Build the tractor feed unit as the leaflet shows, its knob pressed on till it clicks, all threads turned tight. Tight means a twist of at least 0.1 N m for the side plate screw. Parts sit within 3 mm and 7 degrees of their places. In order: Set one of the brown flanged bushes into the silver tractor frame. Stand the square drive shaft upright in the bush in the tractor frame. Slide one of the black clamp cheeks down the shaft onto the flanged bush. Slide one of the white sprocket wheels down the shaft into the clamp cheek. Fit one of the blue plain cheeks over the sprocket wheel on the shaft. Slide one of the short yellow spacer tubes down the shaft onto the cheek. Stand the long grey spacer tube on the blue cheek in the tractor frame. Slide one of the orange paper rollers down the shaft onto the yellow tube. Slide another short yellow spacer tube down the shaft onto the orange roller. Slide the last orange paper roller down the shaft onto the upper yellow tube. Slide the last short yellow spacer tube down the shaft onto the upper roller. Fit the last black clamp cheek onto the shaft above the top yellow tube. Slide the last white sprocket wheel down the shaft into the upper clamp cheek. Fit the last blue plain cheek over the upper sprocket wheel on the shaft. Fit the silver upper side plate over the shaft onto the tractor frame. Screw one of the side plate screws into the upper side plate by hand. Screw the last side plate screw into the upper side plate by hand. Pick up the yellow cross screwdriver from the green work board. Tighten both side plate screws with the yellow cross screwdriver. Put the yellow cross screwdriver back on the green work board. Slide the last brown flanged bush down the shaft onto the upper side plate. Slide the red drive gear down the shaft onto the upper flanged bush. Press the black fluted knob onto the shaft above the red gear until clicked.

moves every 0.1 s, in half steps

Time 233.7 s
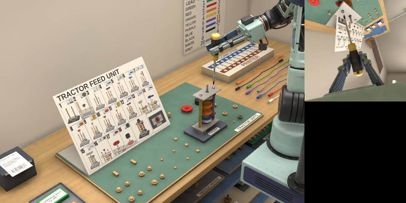C531 R549649586409536479522498402030e606572530

R500480497500498500500
R495462493500492500500
R477460475502470501500
R457472458500450503500
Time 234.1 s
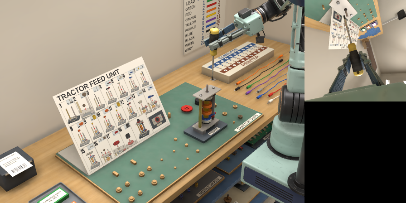C531 R546642582414537465537499407030e605572530

R448498450499436502500
R452520448499434502500
R466534463497446503500
R483538480500464503500
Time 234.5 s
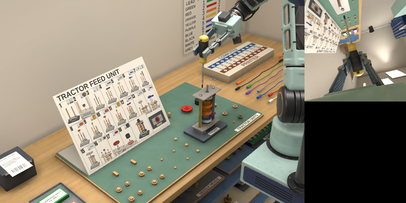C531 R537646574436535431573498431030e600579545

R497524492500484503500
R500508497
R501500498501500498500
R500500500
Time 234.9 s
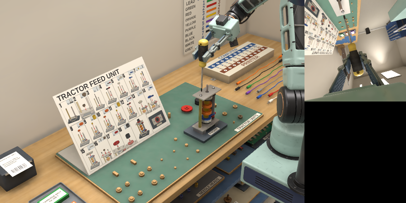C531 R537649573439535429576499435030e599581548

hold
R499506502
R498512499e506506508
R498512499
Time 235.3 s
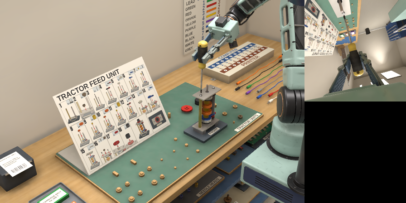C531 R536650573439535429576499435030e600582549

R500508500
R502508501
R500508500
R500504500500504500500
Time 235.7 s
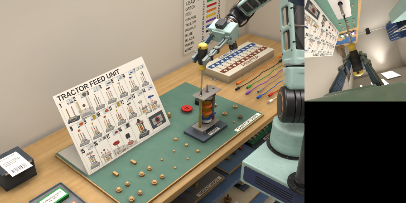C531 R537652573439535429576499434030e600583550

R500500500500510500500
R502500501500512500500
R502500501500514500500
R499500502500518500500
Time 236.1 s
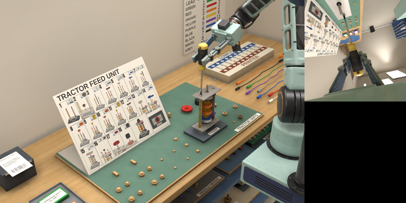C531 R537652573432534435568499427030e601581547

R499500502501522498500
R500500500501524498500
R500500500501526498500
R500500503500526500500
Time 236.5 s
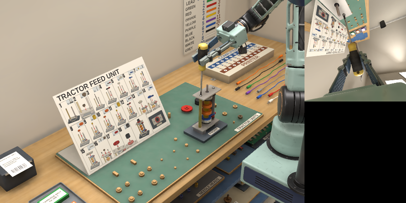C531 R536652573421535450553499415030e603576539

R500500503500524500500
R499500502500522500500
R500500500501524498500
R500500500501524498500
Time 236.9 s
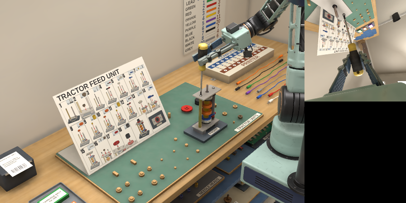C531 R536652573413535466536499407030e603572531

R502500501500522500500
R500500503500514500500
hold
R500500500
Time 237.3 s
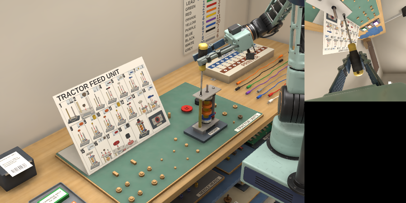C531 R536652573410535473528498404030e602570526

hold
R500500500500498500500
R500500500500494500500
R500500500500490500500
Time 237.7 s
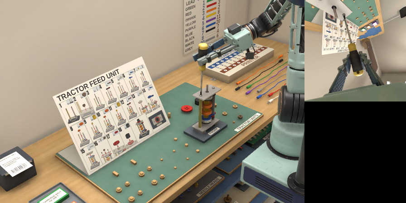C531 R536652573411535470531498405030e603570527

R500496500
R500492500
R500488497502504501500
R500486500500510500500
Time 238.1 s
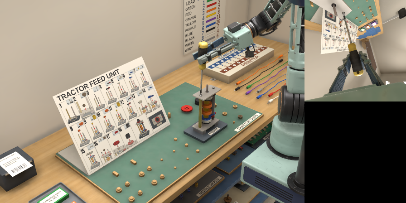C531 R536650573411535471531499405030e602570526

R500486500500508500500
R500488500
R500494500
hold
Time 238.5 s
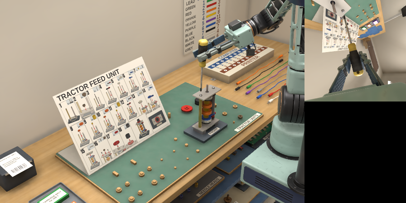C531 R536648573410535473528499404030e602569523

hold
R501490498500478500500
R501482498500458500500
R500488503500448500500
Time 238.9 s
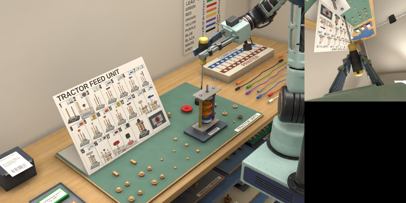C531 R537646573418536456547499412030e602571529

R500500500500446500500
R503510500500448500500
R503516500499458502500
R501512498499476502500
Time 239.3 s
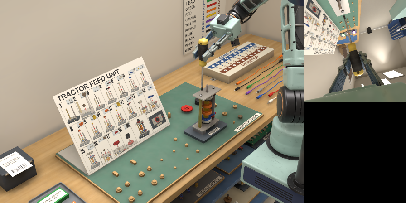C531 R537648573438535429575498434030e600580547

hold
hold
hold
R497506500500502500500
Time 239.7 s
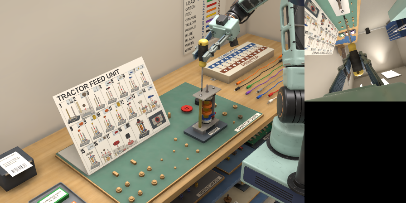C531 R537648573439535429575498434030e600581548

R497512500500504500500
R497514500
R500510500
R500508500
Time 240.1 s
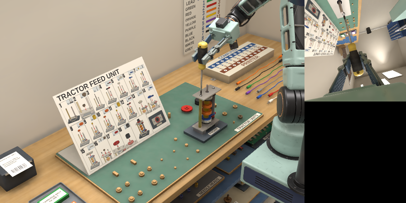C531 R537651573438535430574498433030e600582549

R500508500501502498500
R500504500500506500500
R500500500500508500500
R500500500500512500500
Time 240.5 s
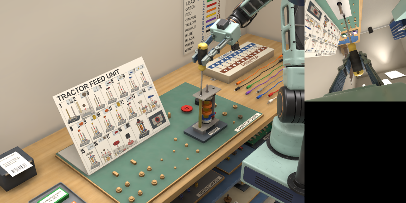C531 R536652573435535433571498430030e600581548

R500500500500514500500
R500500500500518500500
R500500500500522500500
R500498500501524498500
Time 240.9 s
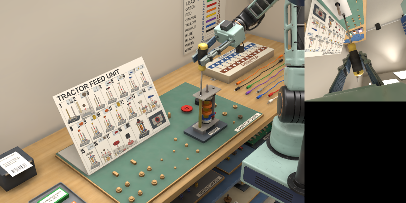C531 R536652573425535444560499420030e601578542

R500498500501524498500
R500500500500524500500
R500500503500524500500
R500500503500524500500
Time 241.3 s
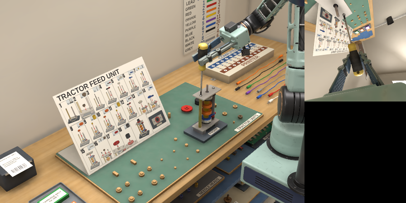C531 R536652573416535459544499410030e602574534

R500500500500524500500
R500500500500524500500
R500500500500522500500
R500500500500514500500
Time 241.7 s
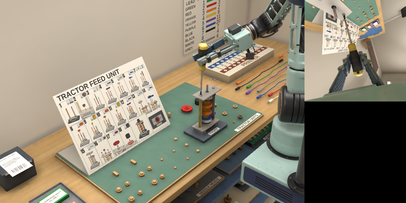C531 R536652573410535474528499404030e602570526

hold
hold
hold
R500500500500494500500
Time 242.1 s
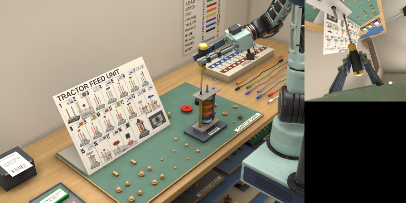C531 R536652573410535474527499404030e602570525

R500498500500490500500
R500496500500492500500
R500492497
R500488497500506500500
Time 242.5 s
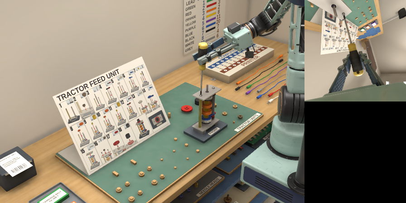C531 R536651573411535470531499405030e602570527

R500484500500510500500
R502486501
R500490500500502500500
hold
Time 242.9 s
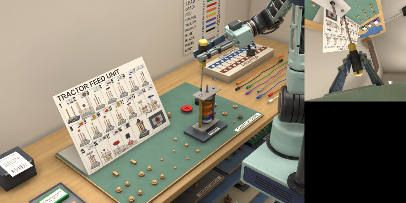C531 R536648573410535474527499404030e601569522

R500498500
hold
hold
R500490497500478500500
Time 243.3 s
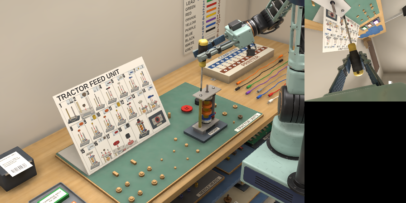C531 R536648573410535473529499404030e602569522

R500482497500456500500
R502488504500446500500e508534586
R503500503500444500500
R503510500500450503500
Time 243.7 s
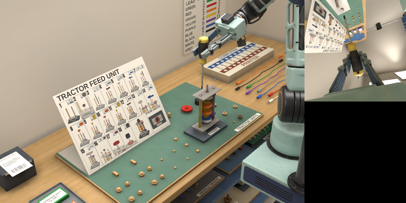C531 R537646573429536440564499423030e602576539

R501516498499456502500
R501512498500474500500
hold
hold
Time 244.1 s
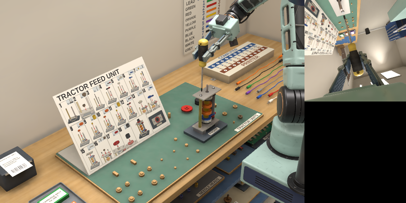C531 R537648573439535429576499435030e600582549

hold
R499506502
R497512500
R497514497
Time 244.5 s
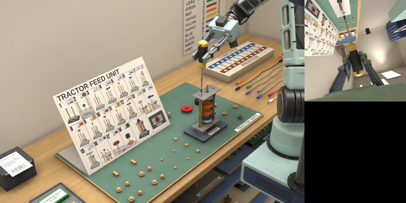C531 R537650573439535429576499435030e600582549

R498510499
R500508500
R500508500
R500506500500504500500
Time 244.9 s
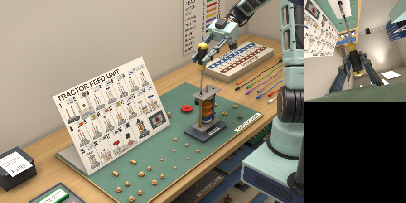C531 R536652573439535429575499434030e600582550

R500502500500510500500
R502498501500512500500
R502498501500514500500
R500500500500518500500
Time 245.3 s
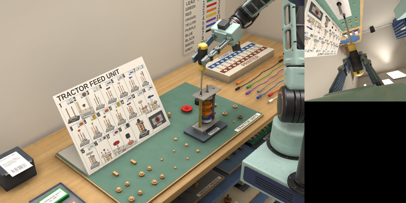C531 R536652573432535436568499427030e601580547

R500500500500522500500
R500500500500524500500
R499500502500524500500
R500500500501526498500
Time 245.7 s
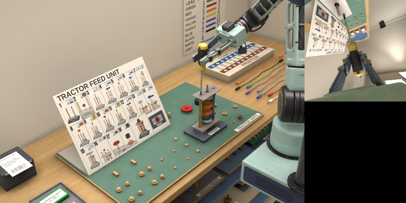C531 R536652573421535449554499416030e603576540

R500500500501526498500
R500500500500524500500
R500500503498522499500
R499500502498524499500
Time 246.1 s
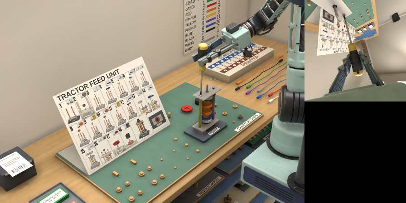C531 R536652573413535465537498407030e603572531

R500500500500524500500
R501500498500514500500
R502500501
hold
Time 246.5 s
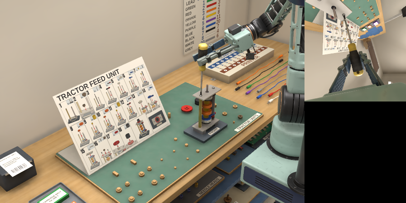C531 R536652573410535473528498404030e603570525

R500500500
hold
R500500500501494498500
R500498500500490500500
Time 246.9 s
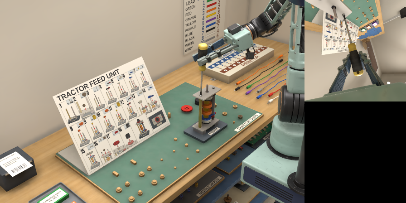C531 R536652573411535470531499405030e603570526

R500496500500492500500
R500492500500498500500
R500488497500506500500
R500486500500510500500
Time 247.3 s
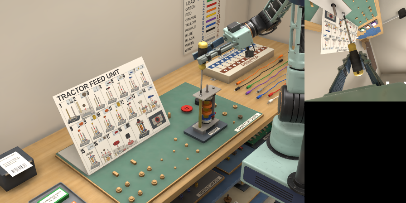C531 R536650573411535471531499405030e602570526

R500486500500508500500
R502488501
hold
R500498500
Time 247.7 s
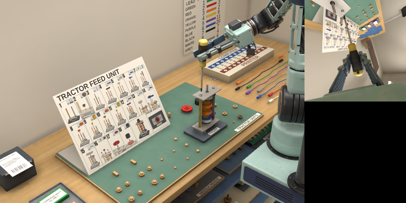C531 R536648573410535473528498404030e602569523

hold
hold
R501490498500478500500
R501482498500456500500
R500490503500444500500
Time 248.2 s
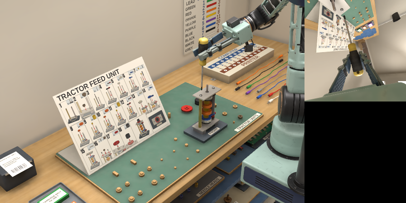C531 R537646573416536459543498410030e602571529

R500500500500442503500
R503510500500448503500
R503514500499456502500e493544570
R501510498500474500500
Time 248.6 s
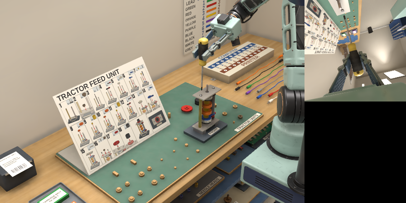C531 R537648573438535429575499434030e600581548

R500504500
hold
hold
R499506502500504500500
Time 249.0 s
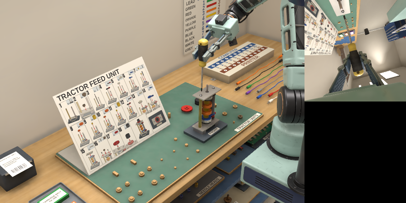C531 R537648573441535428577499436030e600582549

R498512499500506500500
R498514499
R498512499500502500500
R499510502
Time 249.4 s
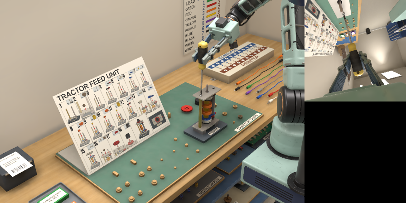C531 R537651573439535429575499434030e601582549

R500508500
R500504500500504500500
R500500500500510500500
R500500500500512500500
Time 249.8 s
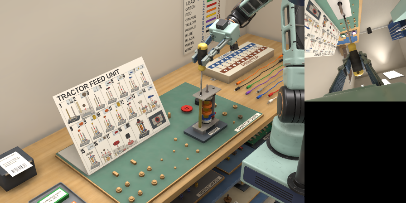C531 R536652573436535432573499431030e601582548

R500500500500514500500
R499500502500520500500
R500498500500524500500
R500498500501524498500
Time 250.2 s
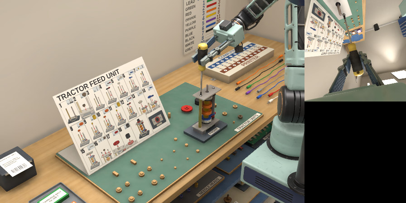C531 R536652573427535442562499422030e602578543

R499500502501524498500
R499500502500524500500
R502500501500524500500
R502500501500524500500
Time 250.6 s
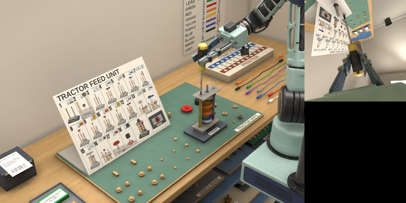C531 R536652573417535457546499411030e603574534

R500500500500524500500
R500500500498524499500
R500500500498522499500
R500500500500514500500
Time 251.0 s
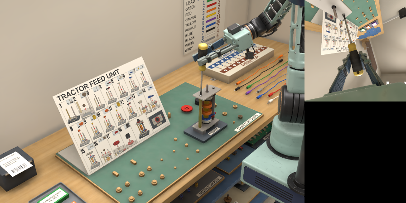C531 R536652573411535472529499404030e603570526

R500500500
R499500502498500499500
hold
hold
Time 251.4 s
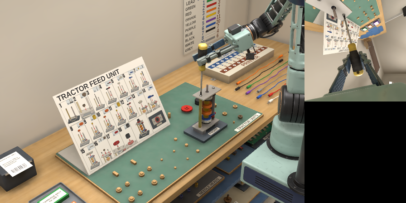C531 R536652573410535474527498404030e603570525

R501500498500494500500
R501500498500490500500
R500496500
R500492500
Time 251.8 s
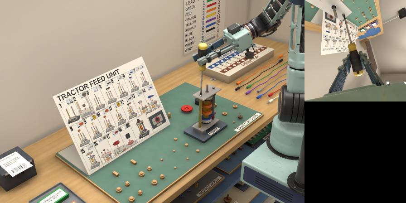C531 R536652573411535470531498405030e603570527

R500486500500504500500
R502486501500510500500
R500486500
R501488498
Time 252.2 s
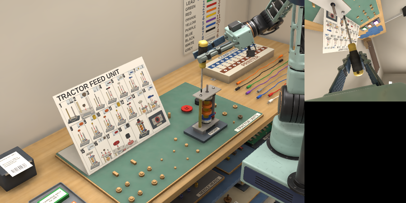C531 R536649573410536474527498404030e602569523

R500494500
hold
hold
R498502499502478501500
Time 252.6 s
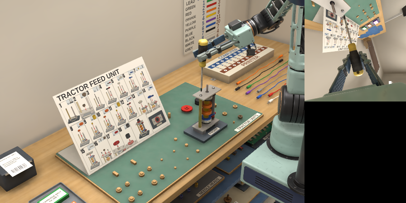C531 R536648573411535472529499404030e602569522

R500504500502454501500
R502506504499438502500
R503506500499434502500
R501506498500448500500
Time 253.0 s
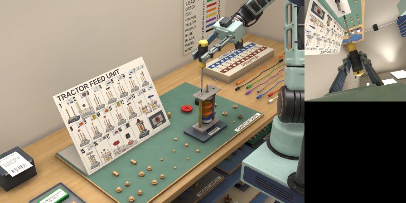C531 R537650573432535435569499427030e602578543

R500508497500466500500
R500508497502484501500e501518527
R501510498
R503508500
